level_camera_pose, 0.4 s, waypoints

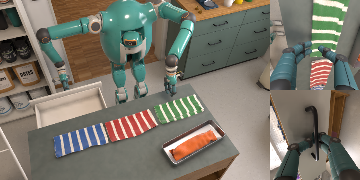R -500 1332 1123, 29 54 -79, -18 84 51, 0, tips 0 -2 142, 12 1 144, -12 0 144. L 213 1136 961, 7 99 -16, 37 -17 -91, 17, tips 0 18 145, 12 -16 147, -12 -16 147. Base. Camera 2101, -1 76 66, 100 1 0
R375833531529554421482584551000t500500500i500500500m500500500 L553784490507599484537483409017t500500500i500500500m500500500 B500500500

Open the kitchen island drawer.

R374833534528554421482584551000t500517489i500486493m500484491 L553784490507599484537483409016m500500499
